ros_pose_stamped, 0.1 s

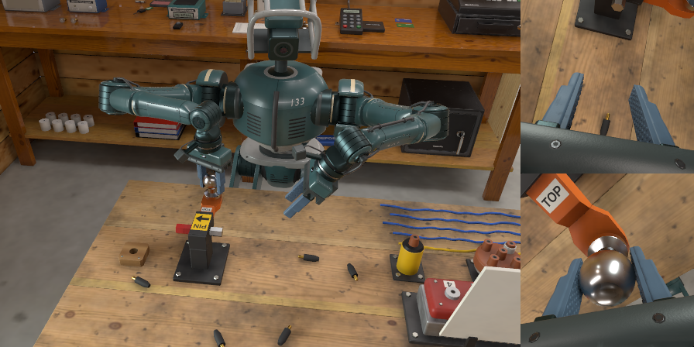R 385 -136 137, 0 2 -100, -41 -91 -2, 47. L 516 85 207, 3 -58 -81, -100 -4 0, 49. Base. Camera 1384 143 908, -81 -12 -58, -15 99 1
right_pose: {position: {x: 0.3845, y: -0.1356, z: 0.1375}, orientation: {x: -0.978, y: 0.210, z: 0.002, w: 0.012}}
right_gripper: {position: 0.0468}
left_pose: {position: {x: 0.5156, y: 0.0851, z: 0.2075}, orientation: {x: 0.687, y: -0.659, z: 0.222, w: 0.211}}
left_gripper: {position: 0.0488}
base: {forward: 0.0000, left: 0.0000, turn_left: 0.000}

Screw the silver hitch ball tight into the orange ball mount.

right_pose: {position: {x: 0.3846, y: -0.1367, z: 0.1374}, orientation: {x: -0.886, y: 0.464, z: 0.005, w: 0.005}}
right_gripper: {position: 0.0410}
